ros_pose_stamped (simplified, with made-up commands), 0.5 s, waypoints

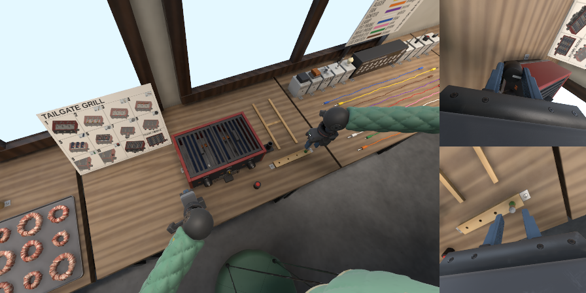R 550 -415 84, 0 0 -100, -27 -96 0, 36. L 548 183 104, 61 0 -79, 79 2 61, 35. Base. Camera 330 186 905, 41 -23 -88, -41 -91 4
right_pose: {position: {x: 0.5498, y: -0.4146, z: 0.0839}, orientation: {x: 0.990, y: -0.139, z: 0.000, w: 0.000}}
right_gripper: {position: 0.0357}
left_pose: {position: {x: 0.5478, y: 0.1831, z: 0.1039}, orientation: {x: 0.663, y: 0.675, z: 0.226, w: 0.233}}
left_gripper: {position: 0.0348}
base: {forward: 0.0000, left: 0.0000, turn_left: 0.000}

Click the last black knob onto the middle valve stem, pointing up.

right_pose: {position: {x: 0.5508, y: -0.4150, z: 0.0832}, orientation: {x: 0.990, y: -0.139, z: -0.001, w: 0.000}}
left_pose: {position: {x: 0.5264, y: 0.0733, z: 0.0997}, orientation: {x: 0.555, y: 0.579, z: 0.409, w: 0.435}}
left_gripper: {position: 0.0251}
